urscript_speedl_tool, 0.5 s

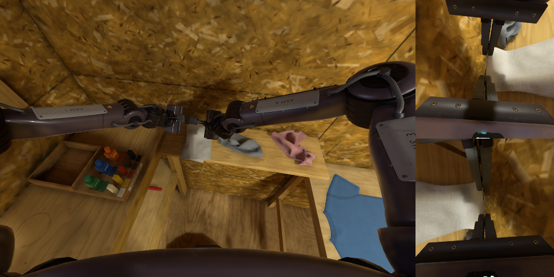R -6 534 504, -26 67 70, 13 -69 71, 2. L -80 526 512, 57 64 52, -13 69 -71, 2. Base. Head 0 52. Camera 1636, 0 79 62, 100 0 0

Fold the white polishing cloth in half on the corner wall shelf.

speedl(in_tool([0.000, -0.016, 0.001, -0.02, -0.01, -0.02]), a=5) # right
rq_move(254) # right
speedl(in_tool([0.000, 0.017, 0.002, 0.03, 0.00, 0.01]), a=5) # left
rq_move(255) # left
set_base([0.000, 0.000, 0.000])
set_head([0.00, 0.00])
